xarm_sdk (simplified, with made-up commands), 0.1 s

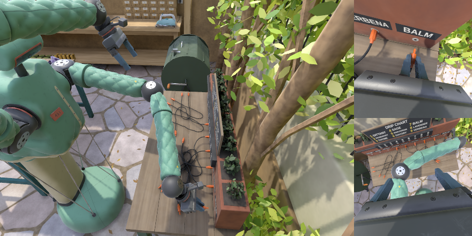R 555 31 1381, 50 0 -87, 1 -100 0, 110. L 887 -336 862, 61 -1 -79, -2 -100 0, 13. Base. Camera 817 -718 1761, -7 73 -68, 100 8 -1
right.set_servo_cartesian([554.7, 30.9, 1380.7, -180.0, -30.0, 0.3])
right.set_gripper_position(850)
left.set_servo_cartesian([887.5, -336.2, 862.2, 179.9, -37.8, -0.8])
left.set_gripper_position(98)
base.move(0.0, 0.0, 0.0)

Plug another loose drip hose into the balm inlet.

right.set_servo_cartesian([555.2, 31.8, 1380.6, -180.0, -30.0, 0.4])
left.set_servo_cartesian([901.9, -335.3, 854.3, 180.4, -38.0, -0.3])
left.set_gripper_position(2)
